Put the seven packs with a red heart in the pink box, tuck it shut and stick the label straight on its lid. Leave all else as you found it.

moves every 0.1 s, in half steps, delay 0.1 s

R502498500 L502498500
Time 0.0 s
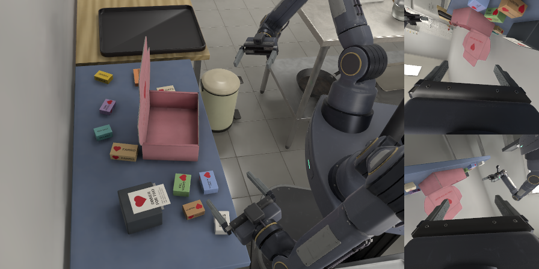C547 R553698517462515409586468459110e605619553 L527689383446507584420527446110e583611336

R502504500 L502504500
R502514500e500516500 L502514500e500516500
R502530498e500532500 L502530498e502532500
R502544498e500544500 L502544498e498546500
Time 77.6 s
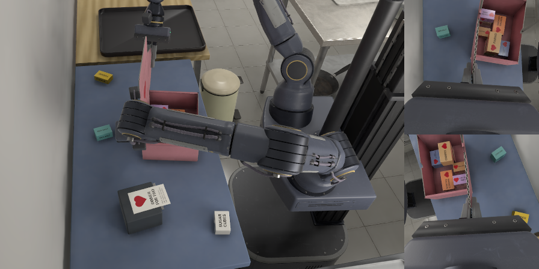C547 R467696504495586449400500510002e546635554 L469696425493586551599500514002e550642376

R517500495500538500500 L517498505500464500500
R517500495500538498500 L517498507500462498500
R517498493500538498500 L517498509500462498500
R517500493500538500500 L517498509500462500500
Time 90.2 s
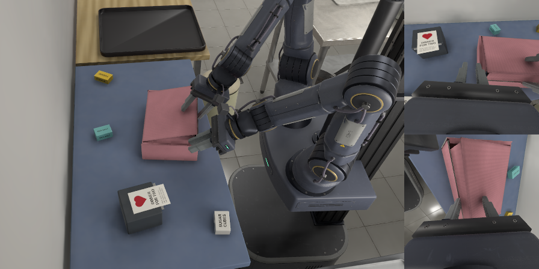C547 R503709465452588499412452498064e572613516 L502705427419558497501507600020e592614394

R506502499498500498500 L495490469464514494500
R506514501501500494500 L495498469464514496500
R508526501502500490500 L495500471466514496500
R508534501500500490500 L495500471466514494500
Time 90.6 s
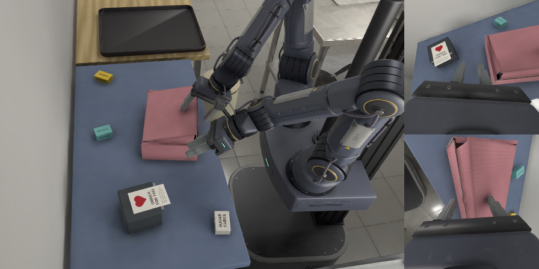C547 R505711465455589499411455498076e571613515 L501703420420559491512531594030e593614394

R506536501499500492500 L495498471464514494500
R504532501 L495498471464514496500
R502522500 L495498471464514496500
R502512502 L495498471466514494500
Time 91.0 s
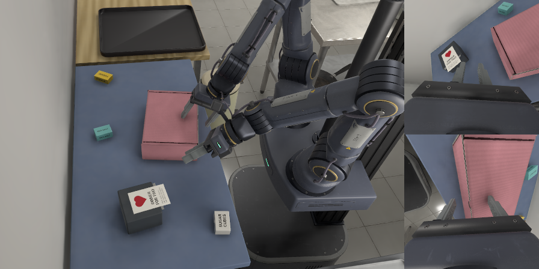C547 R506717465459591499409459498076e568614512 L499703414421559484523553581030e593614394

L494498473466514494500
L492500472466514494500
L493498470466514494500
L495496471466514496500e494498509
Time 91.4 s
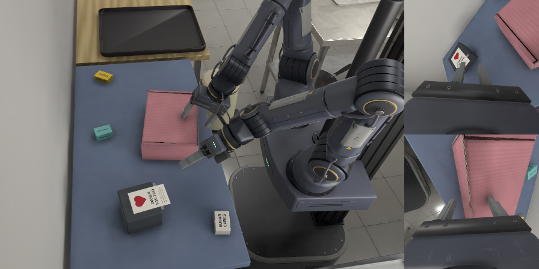C547 R506718465458591499410457498076e568614512 L498703408421557478533570563030e592614394

L494496473466514496500e494498511
L492498472464514494500
L491502470466514494500
L487508469466514494500
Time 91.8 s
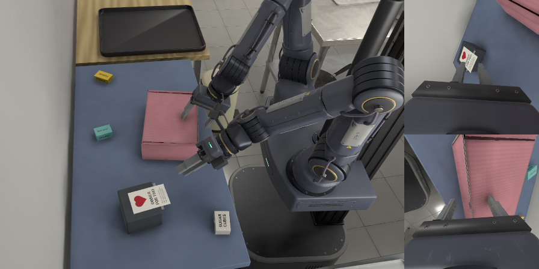C547 R506718465457590499410457498076e568614512 L496703401421554472542582539030e590613396

L481516470468512495500
L476524476478508498500
L477528482490504500500
L487518492498502500500
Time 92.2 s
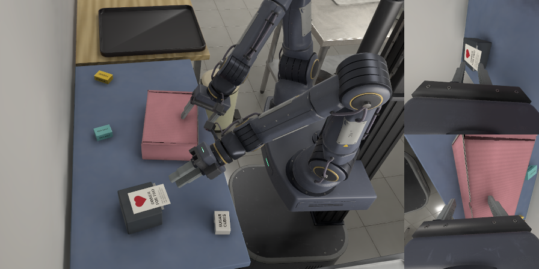C547 R506718465457590499410457498076e568614512 L492706396420550468546586520030e583614399

hold
hold
hold
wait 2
L500498502
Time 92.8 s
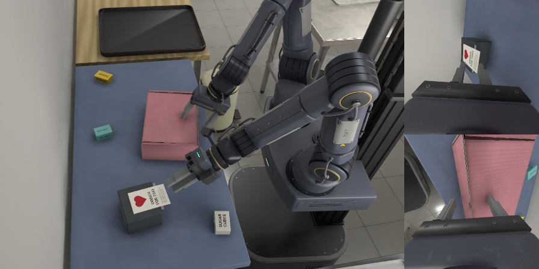C547 R506718465457590499410457498076e568614512 L490709395419550468546587519030e579615399

hold
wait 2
R504488503 L496512499
R504464503 L492524497
R500428500 L492526497
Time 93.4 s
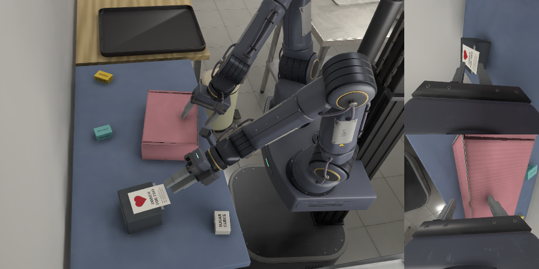C547 R506715465459591499409459498076e569614514 L489711394419550468547587519030e576616400

R497406506498500498463 L492520497
R485418532491502490500 L487510496
R470446558485504483500 L483500493
R459474578479506478500 L483496493
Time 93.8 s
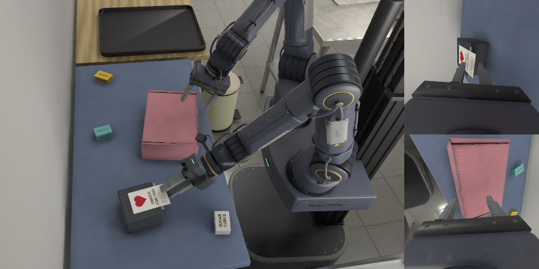C547 R502699471465593494406465501056e573613526 L486714393419550468546587519030e571617401

R455492586478506476500 L491496494
R453500585478506476500 L496498499
R451500587478506476500 L500498500498500500470
R453500585478506476500
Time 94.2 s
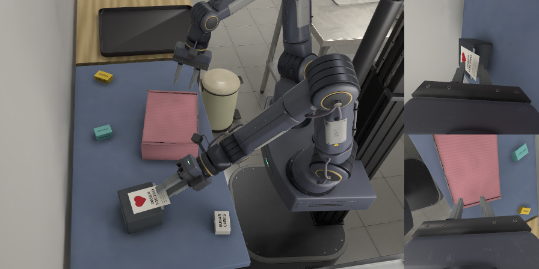C547 R492698490481596479402483511039e570615534 L484714393420550468547587518030e571617401

R458498580478506476500 L502496500
R467498563483504483500 L500482498
R476500545488502488500 L492460497
R488500520 L490450496
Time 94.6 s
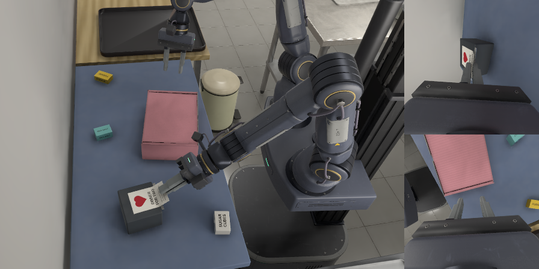C547 R485697503493594467401498515039e563618537 L484712393420550468547586518000e572617401

L488438496
R502498500 L491432494
L490424496
L494432499
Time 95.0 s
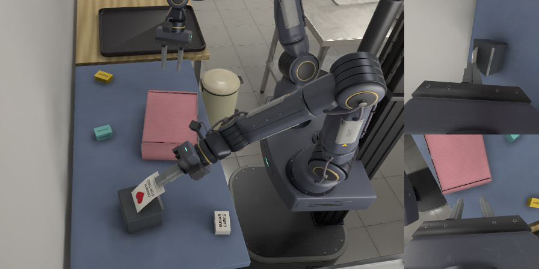C547 R484697505495594466401500515039e561619537 L482696392420550468547586518000e585614398

L498446500
L502470500
hold
hold
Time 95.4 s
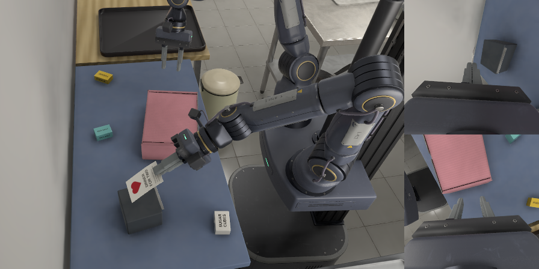C547 R484697505494594466401500515039e561619537 L481689392420550468547586518000e590613396

hold
hold
hold
L502500498
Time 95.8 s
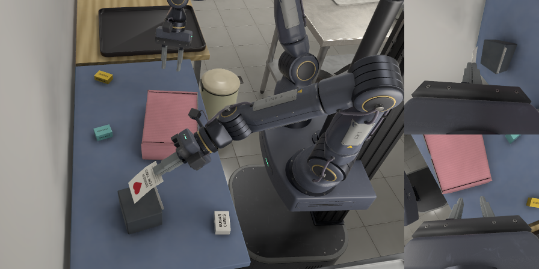C547 R484698505494594466401500515039e561619537 L481689392420550468547587518000e590613396

hold
hold
hold
L505498521500504502500
L507498546500508502500
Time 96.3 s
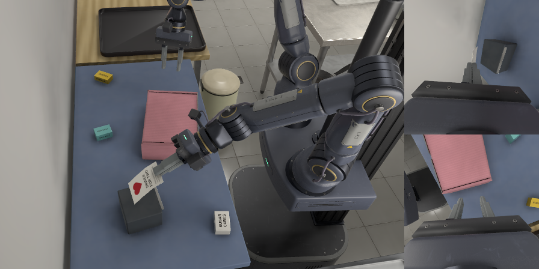C547 R484698505494594466401500515039e561619537 L482689392419550468547587518000e590613396

L510500575502510500500
L512500595500512500500e494496523
L514500610500514500500e491494529
L514500610500514500500e487496530
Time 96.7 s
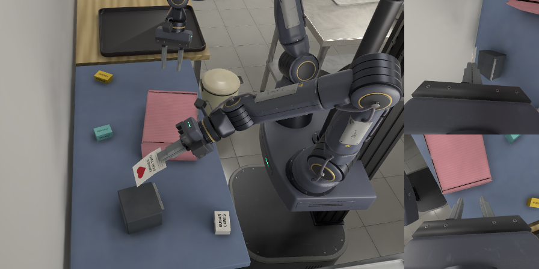C547 R484698505494594466401500515039e561619537 L484690409417550475548587514000e589612400

L514502608500514500500e485496532
L514502610500516500500e484496536
L514500612500516500500
L514500610500516500500
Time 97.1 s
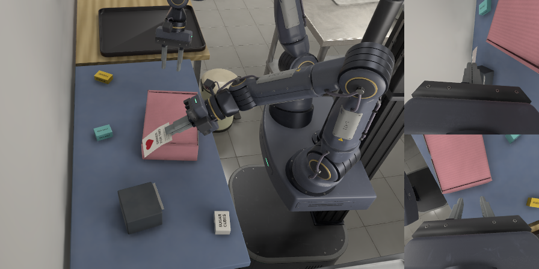C547 R484697505494594466401500515039e561619537 L487690432415550484549587509000e586612407

L516500612500516500500
L516502610500514500500
L514510598502514500500
L512520585502512500500
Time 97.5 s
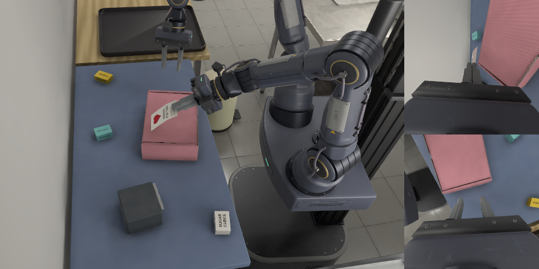C547 R484698505494594466401500515039e561619537 L490691456414550493550587503000e582612418

L508534552500508500500
L505546519
L512546502
L520540499
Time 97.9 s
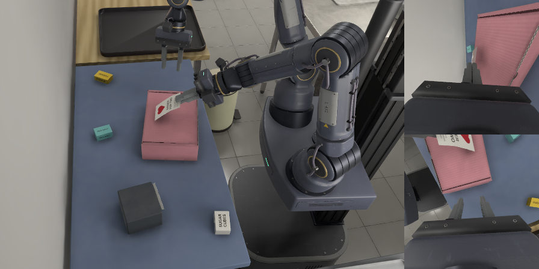C547 R484698505494594466401500515039e561619537 L491697465413550497550587501000e578613424

L522536500e494506525
L518538499
L514534498
L509526497500500500512
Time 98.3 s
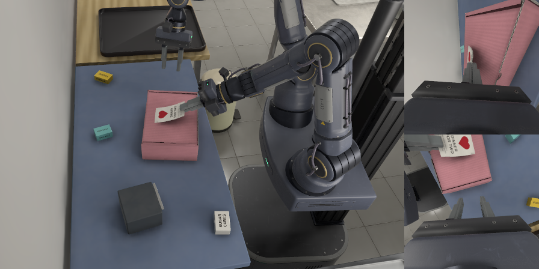C547 R484698505494594466401500515039e561619537 L495707466413550497550587501000e575615431

L506516499
hold
hold
hold
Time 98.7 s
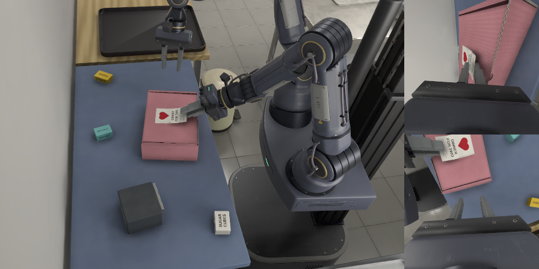C547 R484698505494594466401500515039e561619537 L496710465413550497550587501012e574616433

hold
L518494499
R501500496 L535486496500500500528
R504502478502498500500 L540476478
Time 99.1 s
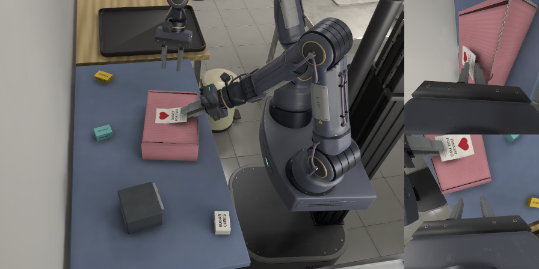C547 R484698505495594466401500515039e561619537 L498709466413550497550587501012e576615431

R503506456502494498500 L536470457
R502512427504490499500 L524466429
R502516405506488499500e471504455 L515462407
R503516395506488501500 L509462398
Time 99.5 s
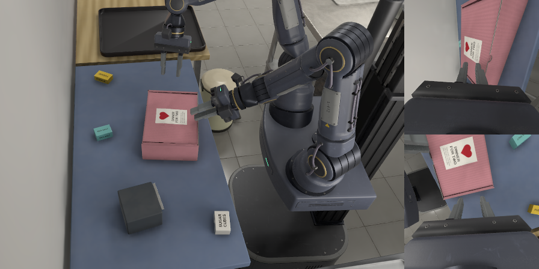C547 R484700494497595468400500510039e557620531 L504703454413550497550587501032e585612415

R506518393506486501500 L509460398
R505520397506486501500 L511462400
R504524405506488499500 L511462400
R503534436504492501500 L510462402
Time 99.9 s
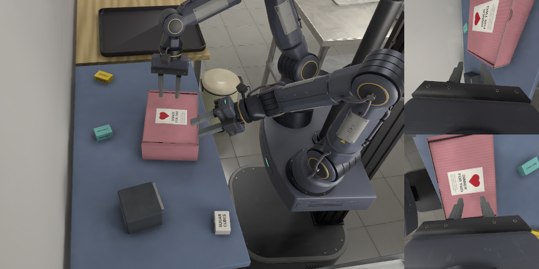C547 R484704471500596473400500500039e549623520 L506695433413550498550587501040e601614391

R503544472 L509464410
R501540492 L508470426
R500526500500500500500 L506480452500500500500
R501512504 L504488476
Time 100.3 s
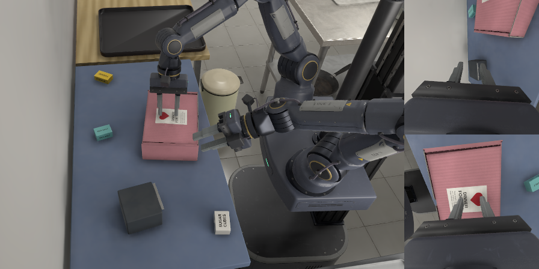C547 R485712465500597474400500497039e546624517 L507689416413550498550587501040e614620379

R501508504
R502496502
R506482503
R520478503
